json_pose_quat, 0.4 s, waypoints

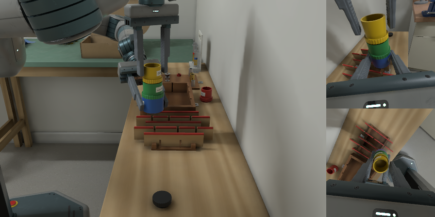R 506 -330 190, 0 0 -100, -98 -18 0, 57. L 506 -333 92, 8 -91 -41, -100 -9 0, 58. Base. Camera 338 -1086 427, 23 88 -41, 97 -25 0
{"right": {"position": [0.506, -0.330, 0.190], "rotation": [0.002, 0.769, -0.639, 0.000], "gripper": 0.057}, "left": {"position": [0.506, -0.333, 0.092], "rotation": [0.367, 0.620, -0.565, 0.402], "gripper": 0.058}, "base": [0.000, 0.000, 0.000]}

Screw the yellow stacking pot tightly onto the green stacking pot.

{"right": {"position": [0.505, -0.330, 0.190], "rotation": [0.001, 0.959, -0.285, 0.000], "gripper": 0.042}, "left": {"position": [0.505, -0.333, 0.092], "gripper": 0.053}}
